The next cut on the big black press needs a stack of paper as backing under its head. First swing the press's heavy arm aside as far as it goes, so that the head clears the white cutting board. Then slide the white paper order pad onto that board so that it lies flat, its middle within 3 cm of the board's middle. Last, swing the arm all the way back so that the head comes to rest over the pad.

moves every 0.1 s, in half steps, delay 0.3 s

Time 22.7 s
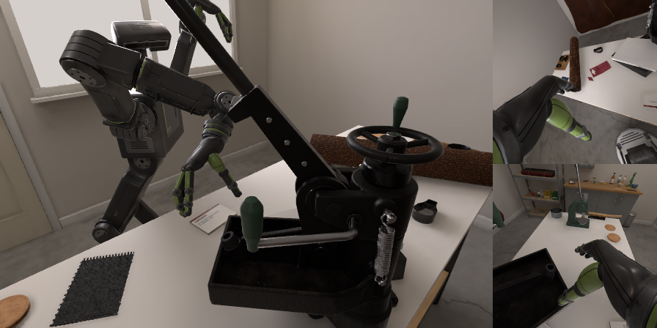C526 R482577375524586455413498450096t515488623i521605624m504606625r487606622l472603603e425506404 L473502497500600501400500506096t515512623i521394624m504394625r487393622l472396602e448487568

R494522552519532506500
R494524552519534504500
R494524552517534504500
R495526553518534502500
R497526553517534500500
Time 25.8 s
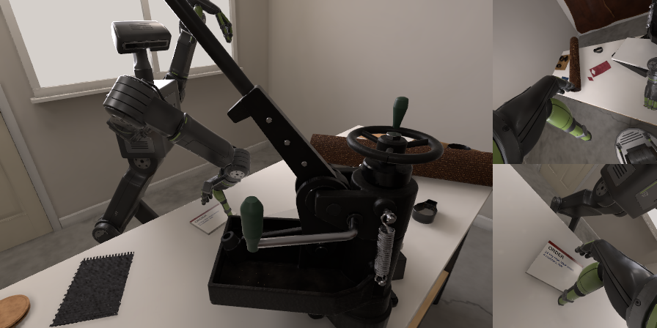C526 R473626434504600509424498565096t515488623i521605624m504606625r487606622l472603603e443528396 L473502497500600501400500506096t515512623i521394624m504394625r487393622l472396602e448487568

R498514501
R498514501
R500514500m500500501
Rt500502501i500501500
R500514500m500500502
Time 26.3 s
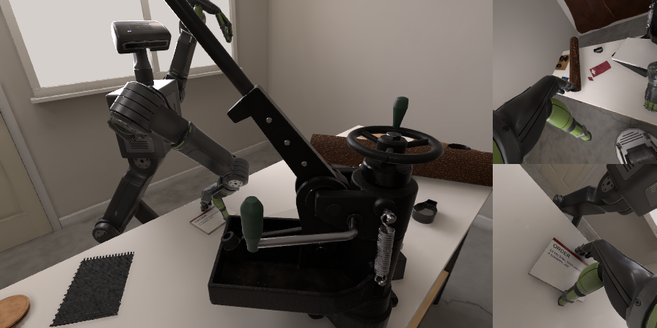C526 R473631434504599509424497565096t515486623i521605624m504606624r487606622l472603603e445530396 L473502498500600501400500506096t515512623i521394624m504394625r487393622l472396602e448487568

Rt500507502i500495501m500492502r500494500l500495503
Rt500514502i500486501m500486501r500488500l500490505
Ri500486501
Rt500517502i500494501m500486501r500491500l500496502
Rt500512502i500491501m500493501l500498501
Rt500510502m500494501
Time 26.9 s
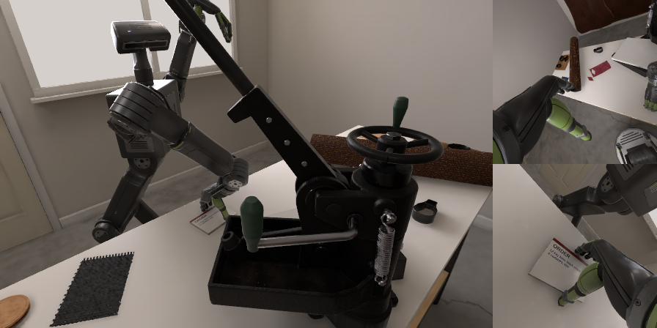C526 R473631434504599509424497565096t515486622i521601625m504603624r488598622l472596607e445531396 L473502497500600501400500506096t515512623i521394624m504394625r487393622l472396602e448487568

Rt501504501i500493501m500494501r500500499
Ri500493501
Rt501509502i500495501m500498501r500499500
Rt501517503i500492501m500497500r500497501
Rt501524503i500488501m501495500
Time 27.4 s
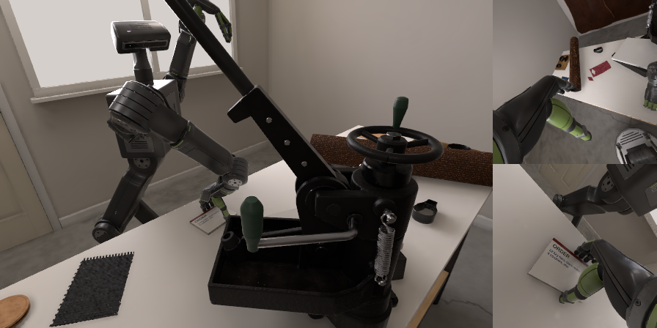C526 R473630434504600509424498565091t514490623i521597625m504596625r488593621l472593608e445530396 L472502498500600501400500506096t515512623i521394624m504394625r487393622l472396602e448487568

hold
Rt501516503i500491502m500497501r500499500l500499501
R499508498t501516502
R499498498t501517502i500491501
R498482501t501517502m500495500
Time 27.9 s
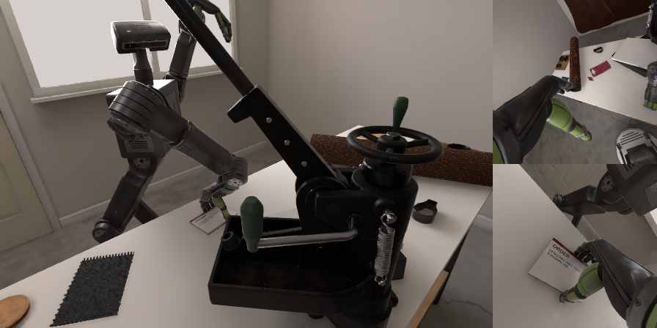C526 R473630434505600508424498565087t514493624i521596625m504595625r487591622l472592608e444530396 L472502497500600501400500506096t515512623i521394624m504394625r487393622l472396602e448487568

R497464503t502517502i500490501r500498500
R497446503500494500500
R499436503500484500500t501519502i500489501m501493500r500498500
R506428500500476500500
R515426494500474500500
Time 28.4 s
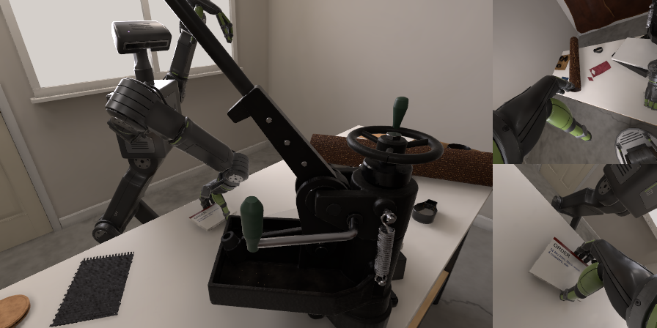C526 R473624433504600509423498564085t515495624i521596625m504596625r487590622l472591608e441527396 L473502497500600501400499506096t515512623i521394624m504394625r487393622l472396602e448487568

R523430487500472500500t499520502i500488501r500498500
R528440485500474500500
R528452485498482501500
R525466486498488501500
R515480494
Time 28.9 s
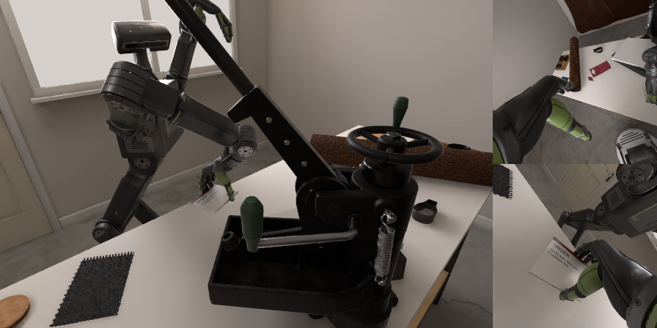C526 R478606431502599510410498544085t515495624i521595625m504596625r487589622l472591608e441519400 L473502497500600501400500506096t515512623i521394624m504394625r487393622l472396602e448487568

hold
R498498501
hold
hold
hold
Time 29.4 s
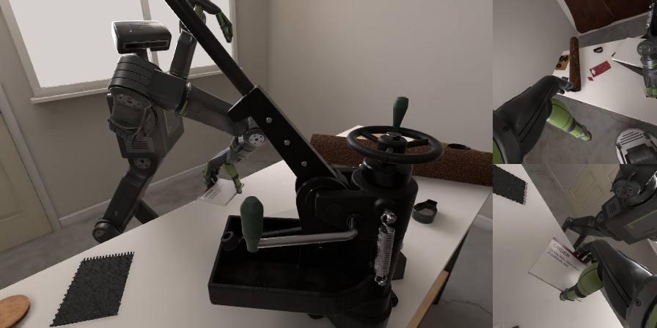C526 R482601429501600510408497539085t514495624i521595625m504596625r487589622l472591608e443518402 L473502497500600501400500506096t515512623i521394624m504394625r487393622l472396602e447487568

R515498494500492500500
R530496484500484500500
R533496481500476500500
R530498482500468500500
R525498486499464498500
R522498490497462499500
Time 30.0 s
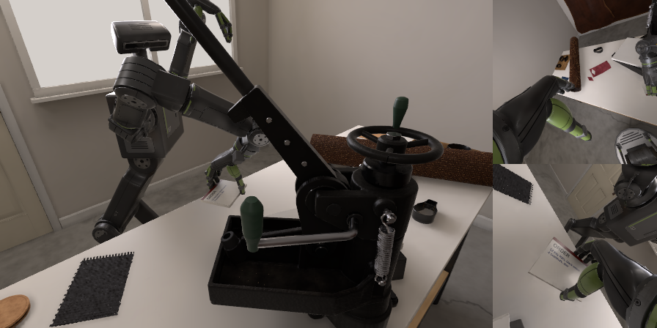C526 R486601426501599510405497531085t514495624i521595625m504596625r487589622l472591608e448519404 L473502497500600501400500506096t515512623i521394624m504394625r487393622l472396602e448487568

R518496491497462499500
R518496491500462500500
R517498489500462500500
R520498490500462500500
R520496490497462499500
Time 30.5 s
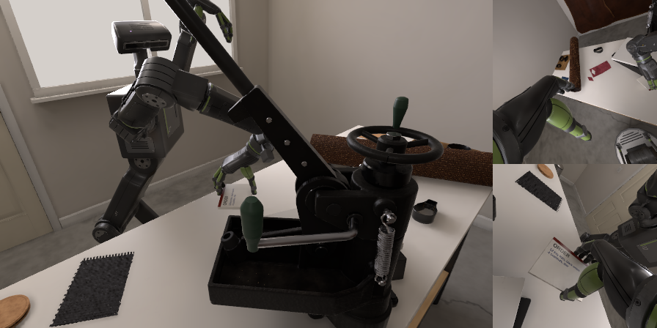C526 R493601422497600509400498497085t514495624i521595625m504596625r487589622l472591608e455520410 L473502497500600501400500506096t515512623i521394624m504394625r487393622l472396602e447487568

R518496491497462499500
R516498492500462500500
R518498491500462500500
R517498489499462498500e506502504
R517498489499462498500e503512492
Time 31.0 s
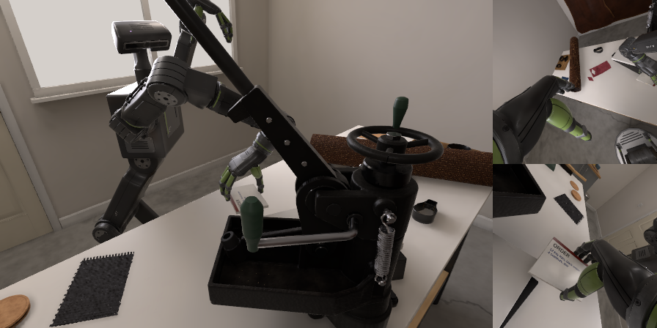C526 R498601419494599508407497462085t514495624i521595625m504596625r487589622l472591608e459520414 L473502497500600501400500506096t515512623i521394624m504394625r487393622l472396602e447487568

R518498491500462500500e501518487
R518498491498462501500e502510495
R518498491497462499500
R518496491499462498500
R518496491500464500500
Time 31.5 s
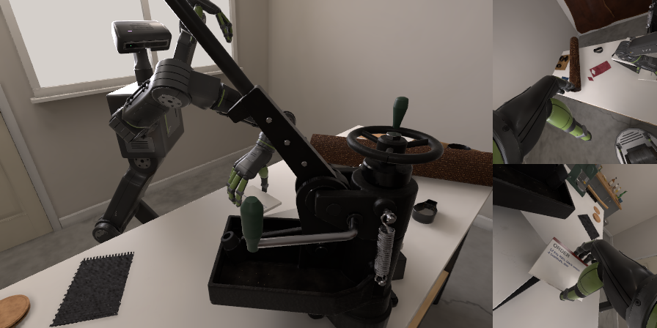C526 R503602415491599506427498432085t514495624i521595625m504596625r487589622l472591608e460522413 L473502497500600501400500506096t515512623i521394624m504394625r487393622l472396602e447486568

R517498489500462500500
R517500489499462498500
R518500491499462498500
R518498491500462500500t501519502i498488501m500493500r501497500e493506488
R518498491500462500500e489518476
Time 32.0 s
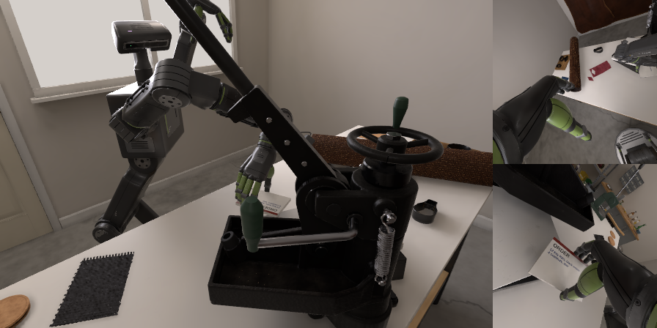C526 R509602412490599502456498410085t514495624i521595625m504596625r487589622l472591608e459521413 L473502497500600501400500506096t515512623i521394624m504394625r487393622l472396602e447486568

R518500491497462499500e486516475
R515500490499462498500
R516500492499462498500
R518500491500462500500
R518498491500464500500t499520501i500488501
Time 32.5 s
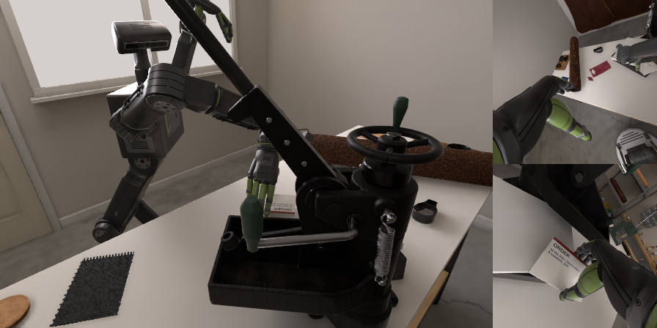C526 R514603409490599498491497400085t515495624i520595625m504595625r488589622l472591608e456523408 L473502497500600501400500506096t515512623i521394624m504394625r487393622l472396602e447486568

R518500491499464498500
R518502491499462498500
R515500490500462500500
R515500490500462500500
R518502491499462498500
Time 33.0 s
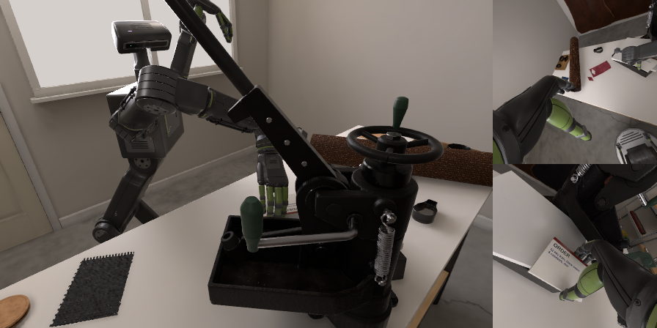C526 R520604406491599495526498403085t515495624i520595625m504595626r488589622l472591608e452524404 L473502497500600501400500506096t515512623i521394624m504394625r487393622l472396602e447486568

R518502491499462498500
R516502492500462500500
R516502492500462500500
R517502489499462498500
R517502489499462498500
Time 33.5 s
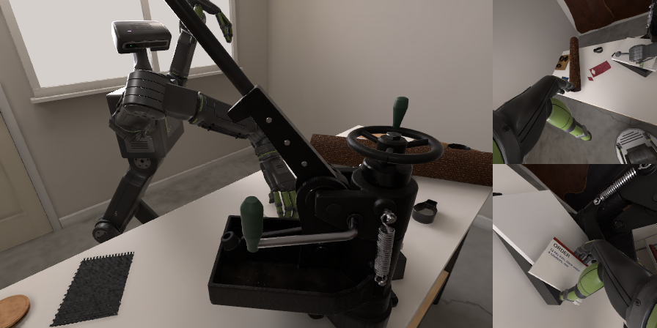C526 R525605402493599492559498419085t515495624i520595625m504595625r488589622l472591608e447526399 L473502497500600501400500506096t515512623i521394624m504394625r487393622l472396602e448486568

R515502490500462500500
R515502490500462500500
R516502492500464500500
R516502492499466498500
R516500492499466498500
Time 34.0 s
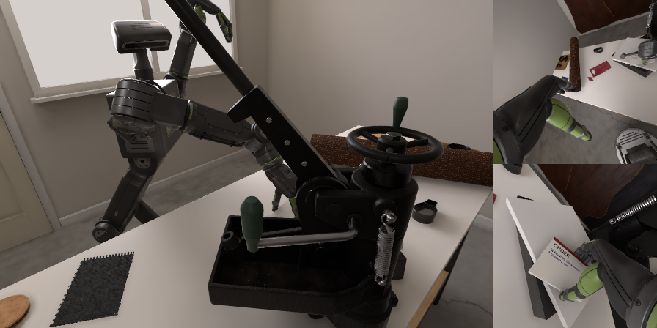C526 R530607399496599491584498445085t515495624i520595625m504595626r488589622l472591608e443529395 L473502497500600501400500506096t515512623i521394624m504394625r487393622l472396602e448486568

R515500490500470500500
R515500490500472500500
R520502490500474500500
R523502487499478498500
R528502483499484498500
